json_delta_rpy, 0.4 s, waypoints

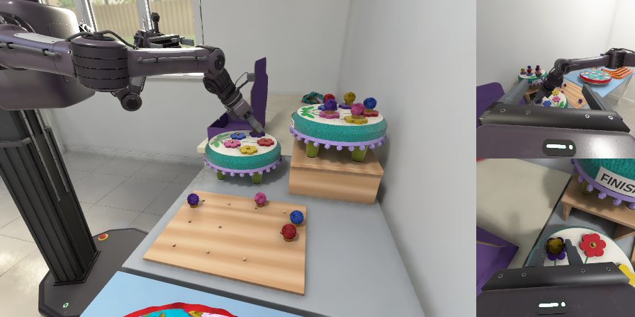R 705 -73 143, 62 9 -78, 14 -99 0, 38. L 445 92 402, 56 -83 -7, -83 -55 -12, 110. Base. Camera 564 -860 414, 8 89 -44, 99 -10 -2

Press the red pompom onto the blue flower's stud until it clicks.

{"right": {"position": {"x": -1.8, "y": -0.4, "z": 5.3}, "rotation": {"roll": 0.0, "pitch": 0.1, "yaw": 0.0}, "grip": 0.38}, "left": {"position": {"x": 0.4, "y": 0.0, "z": -0.3}, "rotation": {"roll": 0.1, "pitch": 0.0, "yaw": 0.0}}}
